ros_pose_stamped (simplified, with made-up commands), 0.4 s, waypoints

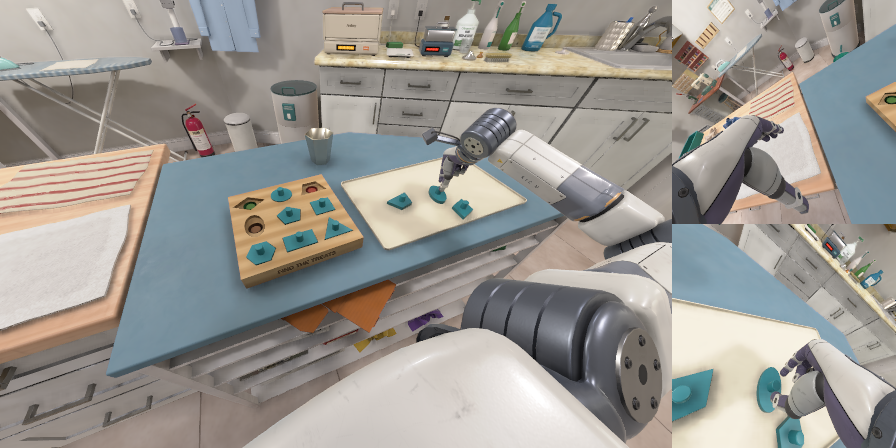R 405 -593 995, 0 0 -100, 68 -74 0, 15, tips 15 26 124, 15 68 126, 6 44 74, -10 40 66, -22 39 59. L 523 219 1253, 0 0 -100, -100 0 0, 96, tips 15 12 123, 21 -106 124, 4 -106 125, -13 -107 122, -28 -104 102. Base. Camera 117 -43 1392, 58 -37 -73, -53 -84 0
right_pose: {position: {x: 0.4050, y: -0.5928, z: 0.9950}, orientation: {x: -0.931, y: -0.364, z: 0.001, w: 0.000}}
right_gripper: {position: 0.0151}
right_thumb: {thumb_x: 0.0149, thumb_y: 0.0259, thumb_z: 0.1243}
right_index: {index_x: 0.0149, index_y: 0.0682, index_z: 0.1257}
right_middle: {middle_x: 0.0061, middle_y: 0.0438, middle_z: 0.0740}
right_ring: {ring_x: -0.0097, ring_y: 0.0399, ring_z: 0.0657}
right_little: {little_x: -0.0217, little_y: 0.0391, little_z: 0.0594}
left_pose: {position: {x: 0.5235, y: 0.2186, z: 1.2532}, orientation: {x: 0.707, y: -0.707, z: 0.000, w: 0.000}}
left_gripper: {position: 0.0960}
left_thumb: {thumb_x: 0.0150, thumb_y: 0.0120, thumb_z: 0.1231}
left_index: {index_x: 0.0211, index_y: -0.1056, index_z: 0.1242}
left_middle: {middle_x: 0.0040, middle_y: -0.1062, middle_z: 0.1253}
left_ring: {ring_x: -0.0126, ring_y: -0.1069, ring_z: 0.1215}
left_little: {little_x: -0.0282, little_y: -0.1044, little_z: 0.1022}
base: {forward: 0.0000, left: 0.0000, turn_left: 0.000}

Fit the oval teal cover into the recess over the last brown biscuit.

right_pose: {position: {x: 0.4048, y: -0.5929, z: 0.9742}, orientation: {x: -0.931, y: -0.364, z: 0.001, w: 0.000}}
right_gripper: {position: 0.0026}
right_thumb: {thumb_x: 0.0150, thumb_y: 0.0336, thumb_z: 0.1243}
right_index: {index_x: 0.0161, index_y: 0.0565, index_z: 0.1259}
right_middle: {middle_x: 0.0060, middle_y: 0.0439, middle_z: 0.0743}
right_ring: {ring_x: -0.0098, ring_y: 0.0401, ring_z: 0.0655}
right_little: {little_x: -0.0213, little_y: 0.0391, little_z: 0.0589}
left_pose: {position: {x: 0.5235, y: 0.2185, z: 1.2531}, orientation: {x: 0.707, y: -0.707, z: 0.000, w: 0.000}}
